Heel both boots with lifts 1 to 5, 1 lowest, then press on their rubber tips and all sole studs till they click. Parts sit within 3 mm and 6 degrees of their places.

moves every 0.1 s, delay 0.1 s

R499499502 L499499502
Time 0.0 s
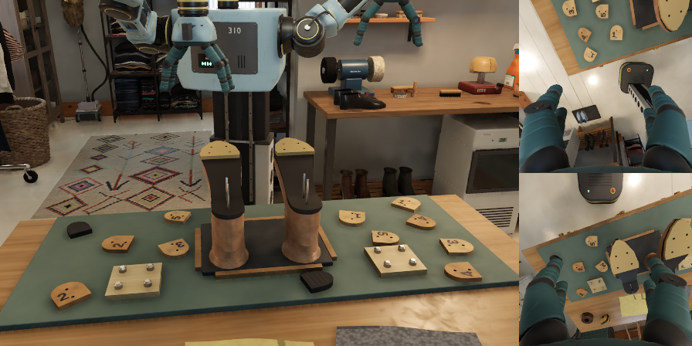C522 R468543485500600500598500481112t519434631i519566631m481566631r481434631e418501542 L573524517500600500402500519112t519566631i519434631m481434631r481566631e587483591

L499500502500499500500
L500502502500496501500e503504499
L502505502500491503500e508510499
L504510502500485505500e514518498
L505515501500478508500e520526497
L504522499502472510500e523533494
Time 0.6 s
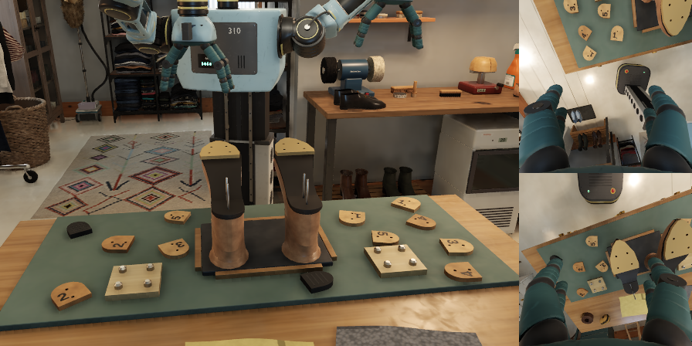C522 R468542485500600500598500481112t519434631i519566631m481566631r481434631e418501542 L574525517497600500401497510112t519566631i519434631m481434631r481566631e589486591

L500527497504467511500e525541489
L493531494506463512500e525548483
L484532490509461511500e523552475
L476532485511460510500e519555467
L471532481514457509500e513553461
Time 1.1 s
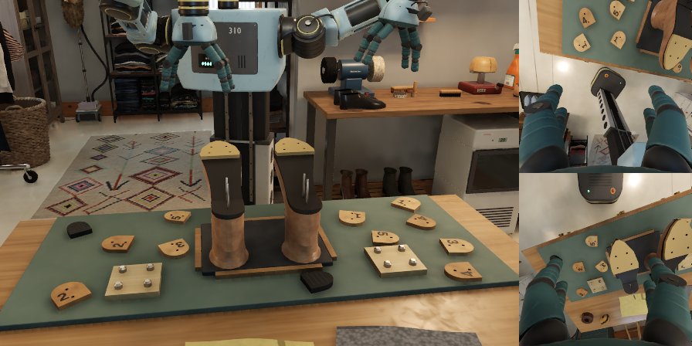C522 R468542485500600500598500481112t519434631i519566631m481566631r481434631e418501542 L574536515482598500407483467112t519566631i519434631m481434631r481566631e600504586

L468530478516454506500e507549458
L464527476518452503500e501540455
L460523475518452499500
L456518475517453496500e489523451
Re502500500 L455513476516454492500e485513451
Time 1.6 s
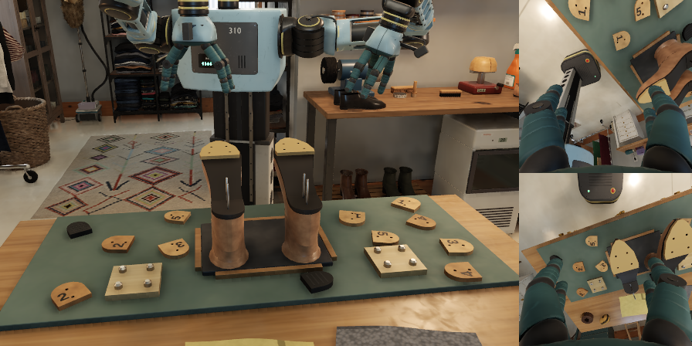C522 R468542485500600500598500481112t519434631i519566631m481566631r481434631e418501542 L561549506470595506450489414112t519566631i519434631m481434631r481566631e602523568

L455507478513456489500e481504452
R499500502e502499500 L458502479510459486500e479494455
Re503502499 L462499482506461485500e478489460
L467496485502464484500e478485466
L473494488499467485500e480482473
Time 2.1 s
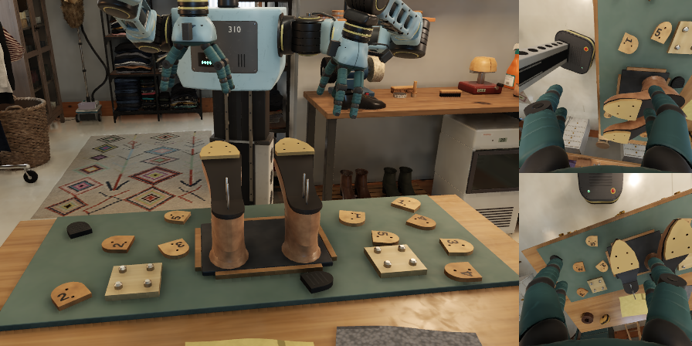C522 R468543485500600500598500481112t519434631i519566631m481566631r481434631e418500542 L541554494481598508519512403112t519566631i519434631m481434631r481566631e594525548

L479493490498472487500e482484478
L484494492497477490500e485484484
L489495495497483492500
L493496497497489495500
hold
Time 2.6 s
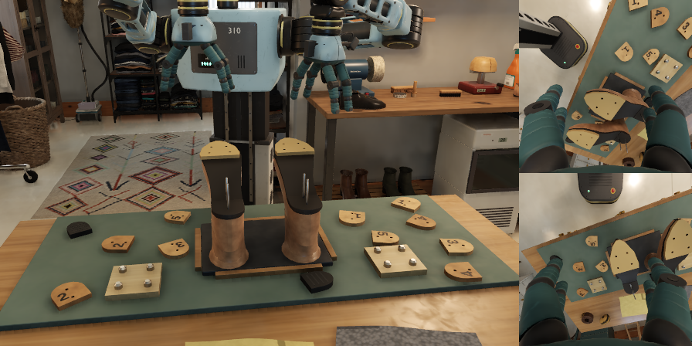C522 R468543485500600500598500481112t519434631i519566631m481566631r481434631e418501542 L532552489498600502558503418112t519566631i519434631m481434631r481566631e587518539

hold
hold
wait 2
L498499502
L498498503
hold
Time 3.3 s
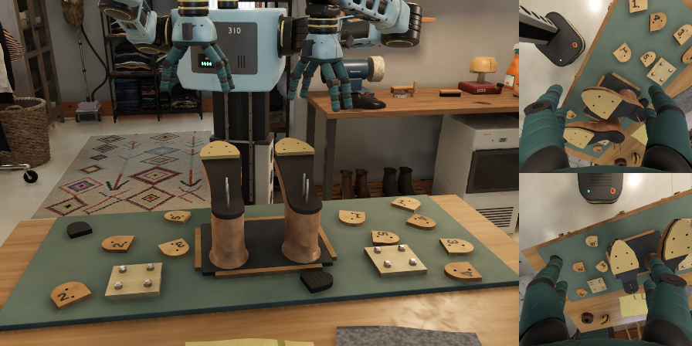C522 R468543485500600500598500481112t519434631i519566631m481566631r481434631e418501542 L532551489500600500561500421112t519566631i519434631m481434631r481566631e586518538

hold
hold
hold
R499504502e502506500 L499504502e499503499
R499512502e502514500 L499512502e499511499
R499522502e501523499 L499521502e499521499
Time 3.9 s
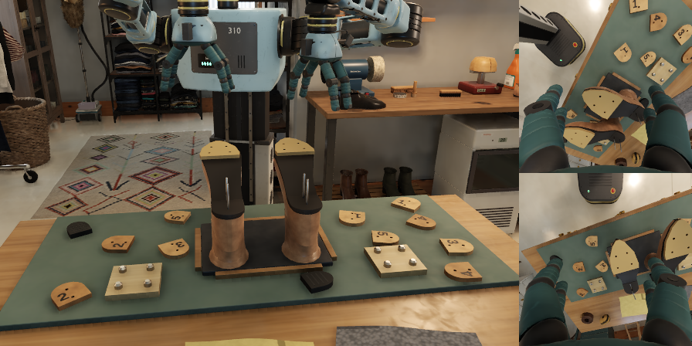C522 R468543485500600500598500481112t519434631i519566631m481566631r481434631e418501542 L532551489500600500561500421112t519566631i519434631m481434631r481566631e586518538

R499527501e501527499 L499527501e499526499
R499527501e501527499 L499527501e499526499
R499522501e502525500 L499522501e499524499
R499513502e503517500 L499512502e498516498
hold
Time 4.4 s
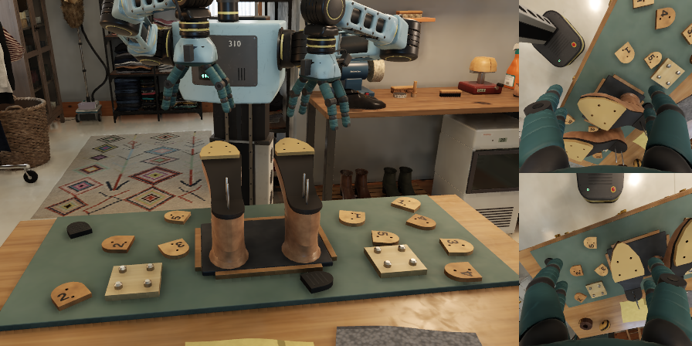C522 R468553485500600500598500481112t519434631i519566631m481566631r481434631e418511542 L532562489500600500561500421112t519566631i519434631m481434631r481566631e586527539

hold
hold
L499500501
hold
hold
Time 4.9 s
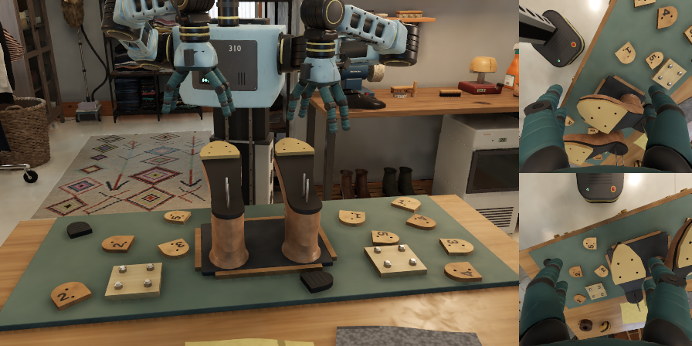C522 R468555485500600500598500481112t519434631i519566631m481566631r481434631e418513542 L531563489500600500561500421112t519566631i519434631m481434631r481566631e586529538

B506502500
B517506501
B530511502
B539515503
B545517504
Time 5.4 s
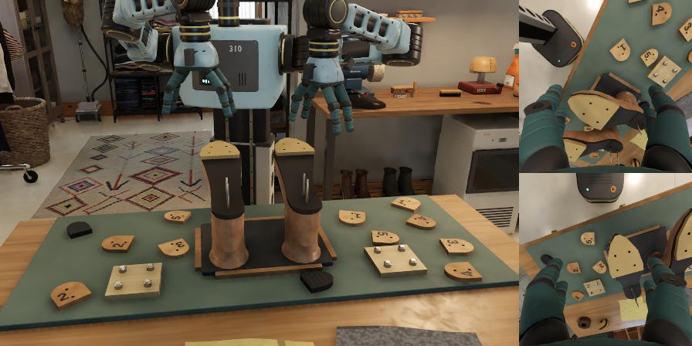C522 R470554478500600500598500481112t519434631i519566631m481566631r481434631e420513536 L533562482500600500562500421112t519566631i519434631m481434631r481566631e587529532

B545517504
B541515503
B532511502
R497497507 B521507501
hold
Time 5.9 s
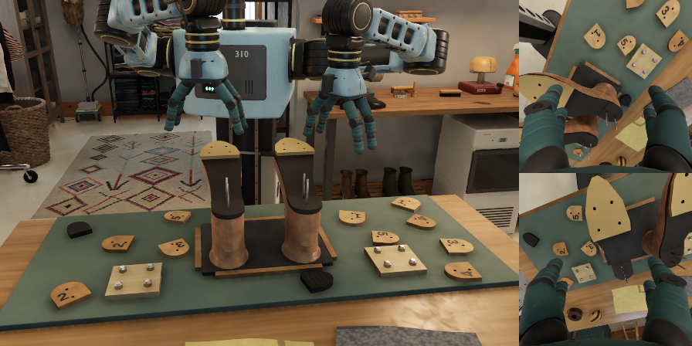C522 R475555455500600501598500483112t519434631i519566631m481566631r481434631e424513513 L539563460500600500563501422112t519566631i519434631m481434631r481566631e592529512

hold
hold
hold
hold
hold
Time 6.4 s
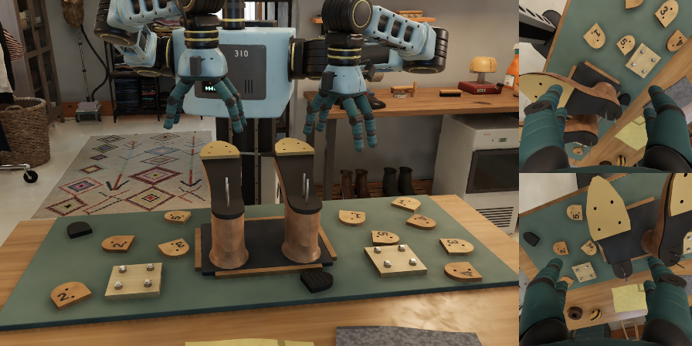C522 R475554455500600500598500483112t519434631i519566631m481566631r481434631e424513511 L538563460500600500563500422112t519566631i519434631m481434631r481566631e592529510

hold
hold
hold
hold
hold
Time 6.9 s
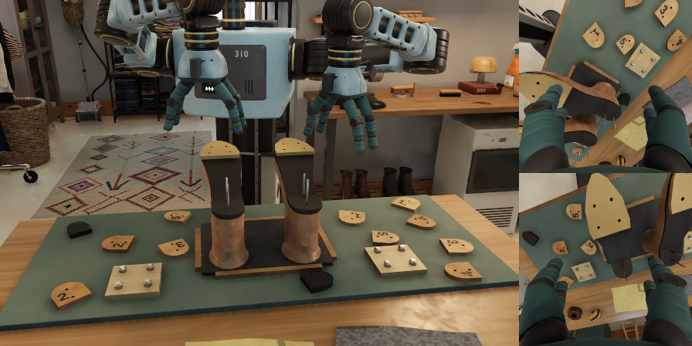C522 R475555455500600500598500483112t519434631i519566631m481566631r481434631e424513511 L538563460500600500563500422112t519566631i519434631m481434631r481566631e592529509

hold
R493499502t500508500i500492500m500492500r500508500 L501495504t500492500i500508500m500508500r500492500
R486500503500498500500t500512500i500488500m500488500r500512500 L505492509500499500500t500488500i500512500m500512500r500488500
R472507503500489500500t500511500i500489500m500489500r500511500 L512494520500496500500t500489500i500512500m500512500r500488500
R461518503500478500500t500511499i500490499m500490499r500510499 L518502530500491500500t500489500i500511500m500511500r500489500
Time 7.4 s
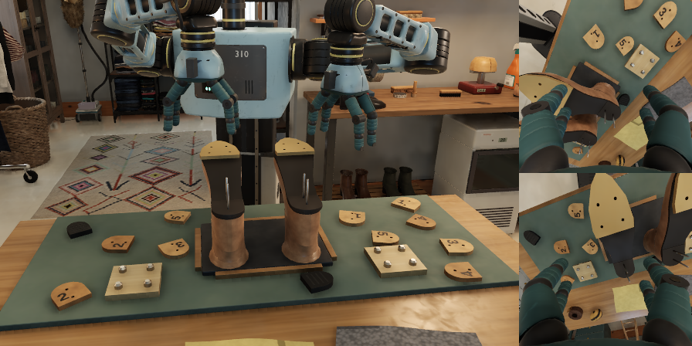C522 R473555455500600500599500484098t519444631i519557632m481557632r481443632e422513511 L540562461499600500563500422098t519557631i519442631m481442631r481558631e593529510

R451530503500465500500t500511500i500489500m500489500r500511500 L523519536500484500500t500489500i500511500m500511500r500489500
R447537503500457500500t500510500i500489500m500489500r500511500e450518505 L525537537500478500500t500499500i500501500m500501500r500499500
R448541503500451500500t500505501e454519507 L522553532501473499500t500490500i500517500m500517500r500483500
R452543503500449500500t500518498i500473497m500473497r500527497 L518562526501470499500t500496500i500504500m500504500r500496500
R457544503500448500500t500504500i500494500m500494500r500506500 L512566519501470500500
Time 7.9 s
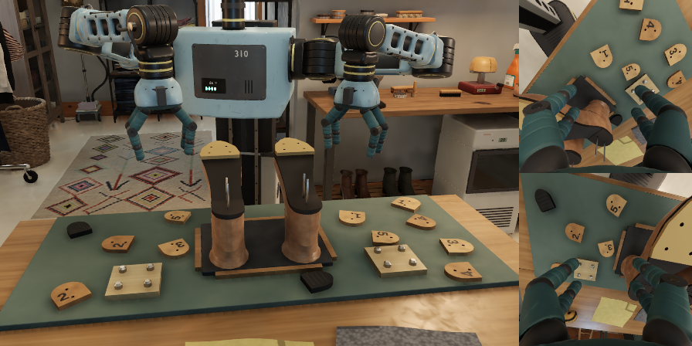C522 R452569455500600500592500539070t519457632i519543631m481543631r481457631e403518512 L549574474500600499582500443072t519544632i519457632m481457632r481543632e603535525

R459547502500448500500t500517497i500474495m500474495r500526495 L508567513501472500500t500490499i500514498m500514498r500486498
R462550502500448501500t500492500i500510500m500510500r500490500e475525507 L504561509500477500500t500500499i500499499m500499499r500501499
R465554502500449501500e479525507 L502552506500482500500t500502500
R471555502500454500500t500489501e484523506 L501540504499488500500i500493500m500493500r500507500
R478554503500461500500 L501529502
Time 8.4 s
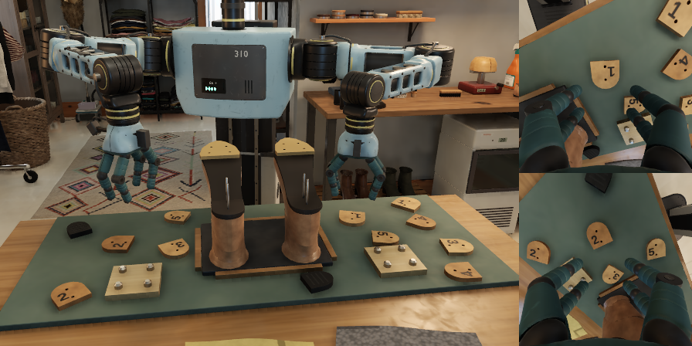C522 R436590456500600500539500592060t519460631i519536631m481536631r481464631e389529516 L552601479500600500597500476066t519542631i519459631m481459631r481541631e606540533

R486545502500472500500 L500519501500497500500
R492536502499482500500 L499511501
R496523501499491500500
R498514502
hold
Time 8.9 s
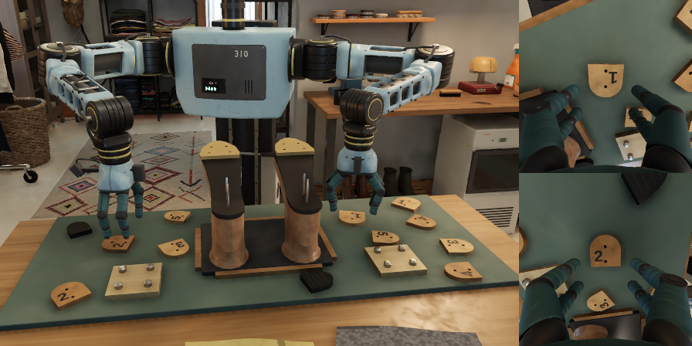C522 R431607456500600500506500600067t519458631i519541631m481541631r481459631e386538517 L553608479500600501598500480069t519543631i519457631m481457631r481543631e606541532

hold
R499500501
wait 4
R499499502
R499499503
hold
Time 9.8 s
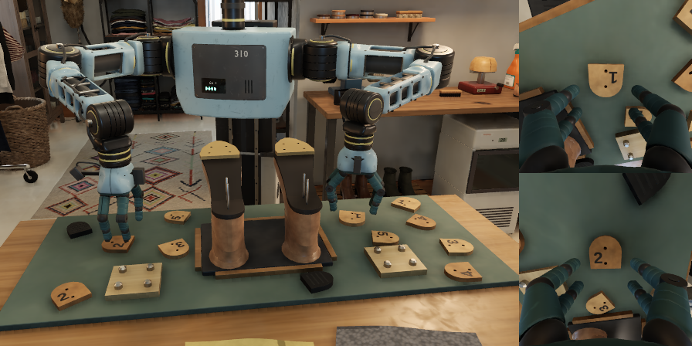C522 R431608456500600500505500600067t519458631i519541631m481541631r481459631e386539517 L552608479500600500598500480069t519543631i519457631m481457631r481543631e606541532

R499499502
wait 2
L500504501t500499500i500501500m500501500r500499500
L500510502
L500518502
L500522502
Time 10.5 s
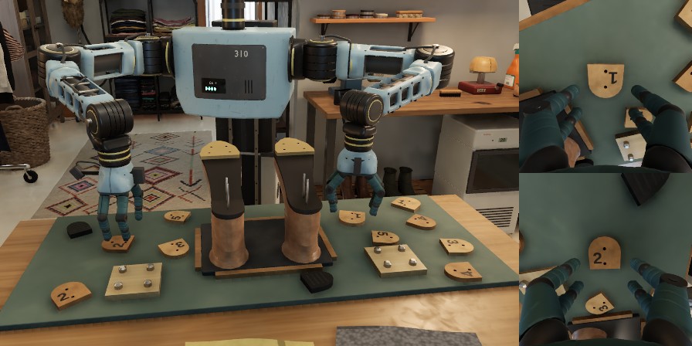C522 R431608457500600500505500600067t519458631i519541631m481541631r481459631e386539517 L553610479500600500598500480069t519542631i519458631m481458631r481542631e606541532

L500522501
L500518501t500495500i500506500m500506500r500494500
L499511501t500489500i500512500m500512500r500488500
Lt500488500i500512500m500512500r500488500
L499502502t500488500i500512500m500512500r500488500
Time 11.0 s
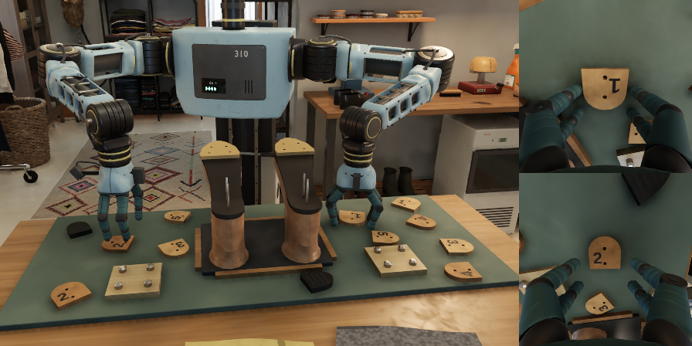C522 R431608457500600500505500600067t519458631i519541631m481541631r481459631e386538517 L553618479500600501598500480063t519540631i519460631m481460631r481540631e605543531

Lt500499500i500503500m500501500r500499500
Lt500495499i500509498m500504499r500499499
Lt500494499i500511498m500505499r500495499
hold
Lt500491499i500512498m500507499r500493499
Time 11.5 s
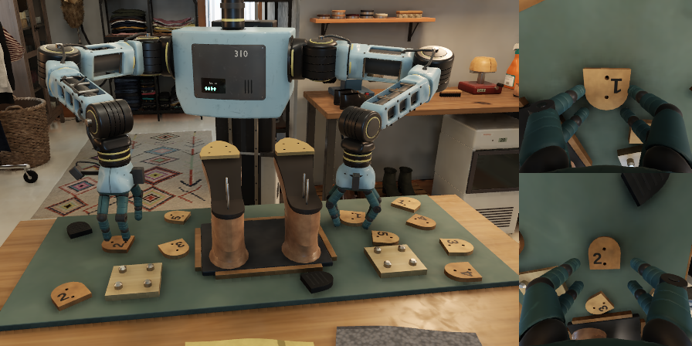C522 R430608457500600500505500600067t519458631i519541631m481541631r481459631e386539517 L552618479500600500598500480055t519537631i519466631m481468631r481529630e605543531

Lt500490499
Li500513498m500507499r500496499
hold
L500500502
L500494502
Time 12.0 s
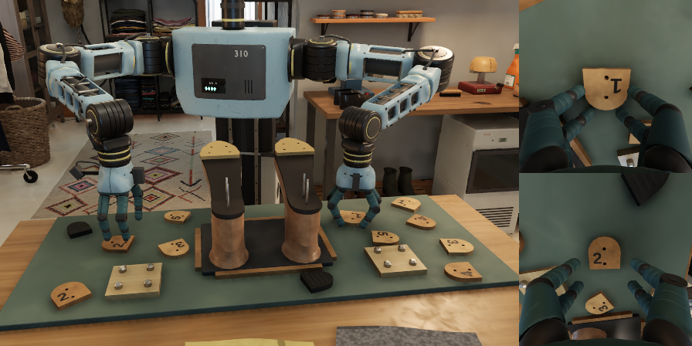C522 R430608457500600500505500600067t519458631i519541631m481541631r481459631e386539517 L553618479500600501598500480055t519536631i519465631m481477630r481523629e605543530

L500484502
L501467502499499500500
L502450503
L503435504500497500500
L502425503500496500500
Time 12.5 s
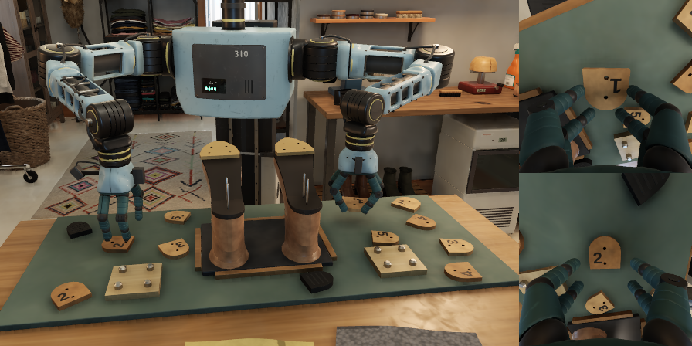C522 R431608457500600500505500600067t519458631i519541631m481541631r481459631e386539517 L553606479500600500598500481054t519536631i519465631m481478630r481522629e606541533

L497420498501494500500
L488421492501494500500
L474429481501494500500e482482457
L460439471500494500500
L448453462500493499500
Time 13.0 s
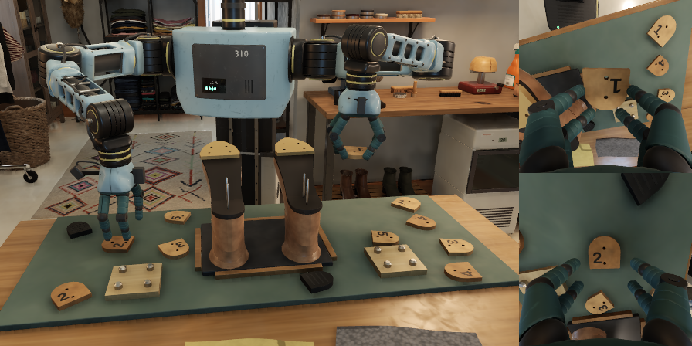C522 R431608457500600500505500600067t519458631i519541631m481541631r481459631e386539517 L551577477499600500599501489054t519536631i519465631m481478629r481522629e605537529

L440466457500492499500
L436478454500492500500
L434485452499493500500
L433490451499493501500
L432494451499493501500
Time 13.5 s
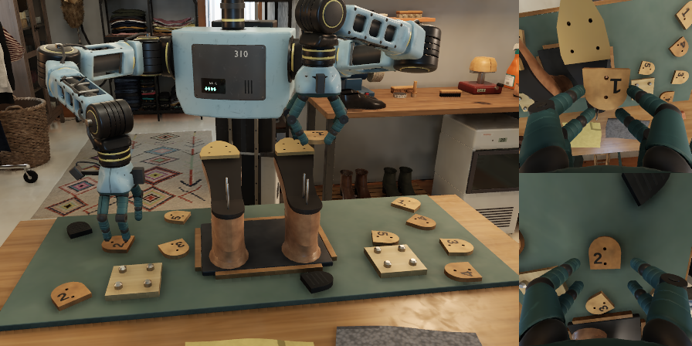C522 R431608456500600500505500600067t519458631i519541631m481541631r481459631e386538517 L524562456501600501600499500054t519536631i519465631m481478629r481522629e585527503

L432498451499493501500
L434501452498494500500
L438505455498495500500
L445509460498495500500
L458515470
